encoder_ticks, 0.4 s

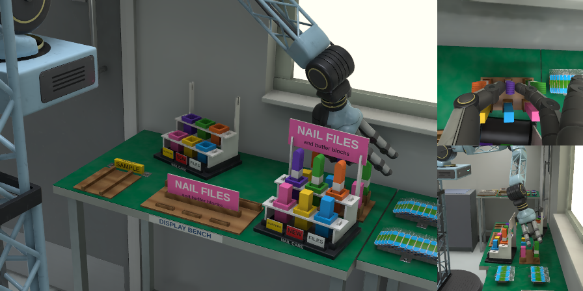R joints 1 78 -52 95 -71 -53 161, 716 -418 899, 39 -3 -92, 4 -100 5, 17, tips 0 -21 176, 30 121 160, 0 19 178, -30 124 157. Torso joints 717. Camera -756 -957 1605, 78 48 -41, 53 -85 2
2060,2941,1455,3128,1237,1445,3875,17,0,-21,176,30,121,160,0,19,178,-30,124,157,717

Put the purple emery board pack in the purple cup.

2060,2941,1455,3128,1236,1445,3874,0,0,-17,174,30,122,160,0,12,175,-30,120,161,717
